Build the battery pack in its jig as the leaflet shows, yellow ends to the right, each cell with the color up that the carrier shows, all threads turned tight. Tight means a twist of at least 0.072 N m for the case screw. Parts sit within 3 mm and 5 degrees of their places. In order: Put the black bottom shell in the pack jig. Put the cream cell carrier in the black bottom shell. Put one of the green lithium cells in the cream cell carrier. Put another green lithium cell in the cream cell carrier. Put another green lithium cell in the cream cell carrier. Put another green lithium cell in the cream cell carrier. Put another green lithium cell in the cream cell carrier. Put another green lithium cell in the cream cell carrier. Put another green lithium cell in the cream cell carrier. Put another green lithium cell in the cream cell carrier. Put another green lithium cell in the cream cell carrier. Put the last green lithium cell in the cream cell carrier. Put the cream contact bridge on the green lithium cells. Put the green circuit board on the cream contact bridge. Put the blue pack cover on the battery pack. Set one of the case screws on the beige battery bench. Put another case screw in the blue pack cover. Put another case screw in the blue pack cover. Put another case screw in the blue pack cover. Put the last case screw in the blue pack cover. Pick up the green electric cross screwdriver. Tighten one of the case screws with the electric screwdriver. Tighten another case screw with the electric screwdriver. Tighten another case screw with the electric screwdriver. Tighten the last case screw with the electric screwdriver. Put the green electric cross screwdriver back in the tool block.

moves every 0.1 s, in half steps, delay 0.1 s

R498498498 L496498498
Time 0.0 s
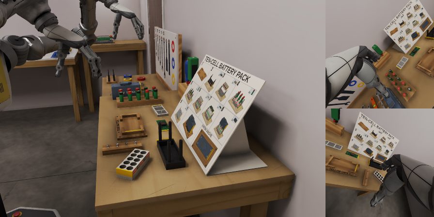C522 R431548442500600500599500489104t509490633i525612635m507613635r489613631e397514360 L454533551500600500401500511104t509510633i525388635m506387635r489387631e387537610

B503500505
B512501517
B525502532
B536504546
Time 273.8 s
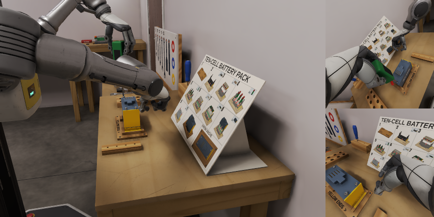C522 R484586458477586545589500546005t517535622i518566624m507546580r489543571e432515353 L454543500501600499405501530036t514476634i525424635m507424635r489429631e403477590

L498518504t499468490
L498518504t503467490m500510497r500504499
Lt503467490
Lt503467490
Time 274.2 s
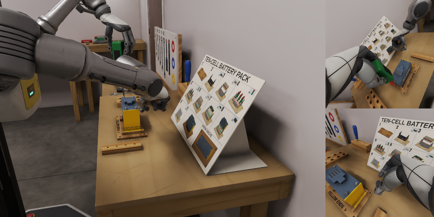C522 R484586458477586545589500546005t517535622i518566624m507546580r489543571e432516353 L454543500501600499405501530036t514476634i525425635m507424635r489430631e403476590

L498520504t503467490
Lt503467490r500504499
Lt503467490
Lt503467490
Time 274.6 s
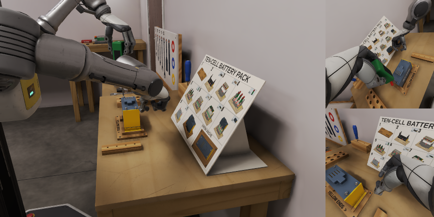C522 R484586458477586545589500546005t517535622i518566624m507546580r489543571e432516353 L454543500501600499405501530036t514476634i525424635m507424635r489430631e403476590

Lt503467490
Lt503467490
L498518506t503467490
Lt503467490
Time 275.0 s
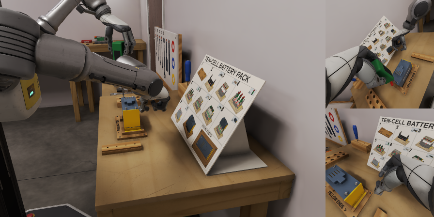C522 R484586458477586545589500546005t517535622i518566624m507546580r489543571e432516353 L454543500501600499405501530036t514476634i525424635m507424635r488430631e403476590

Lt503467490
L496518504t503467490
Lt503467490
Lt503467490
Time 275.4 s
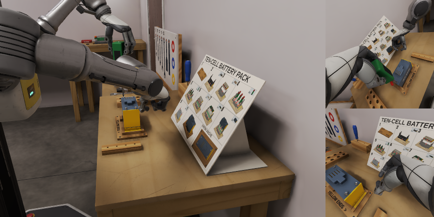C522 R484586458477586545589500546005t517535622i518566624m507546580r489543571e432516353 L454544500501600499405501530036t514476634i525424635m507424635r488430631e403477590

Lt503467490
Lt503467490
Lt503467490
Lt503467490
